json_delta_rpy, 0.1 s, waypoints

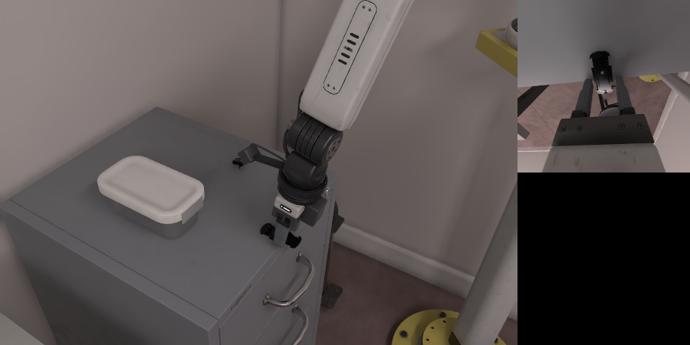R 568 110 796, 12 -12 -99, -70 -71 0, 33. Camera 731 626 1332, -17 -77 -61, -98 22 1

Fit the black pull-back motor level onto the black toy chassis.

{"arm": {"position": {"x": 0.0, "y": 0.1, "z": 8.0}}}
